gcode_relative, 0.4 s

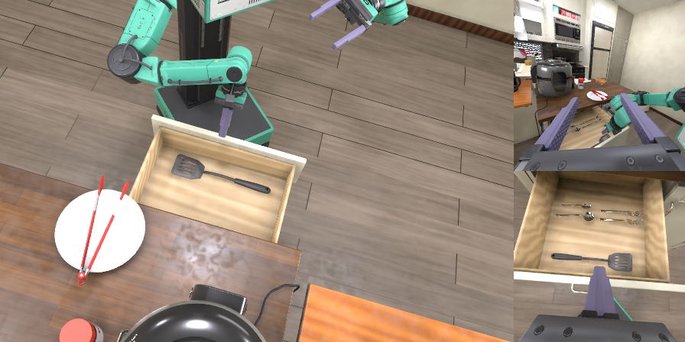R 401 -208 795, 33 -33 -88, -71 -71 0, 0. L 425 40 1138, 16 -98 -7, -96 -17 20, 80. Camera 949 -579 1912, -31 32 -89, 50 86 13

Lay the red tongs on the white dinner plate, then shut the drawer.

T1 G91 G1 X-35.0 Y59.6 Z-42.7 A-0.1 B-0.2 C0.0 S0.0
T2 G91 G1 X0.0 Y0.5 Z0.0
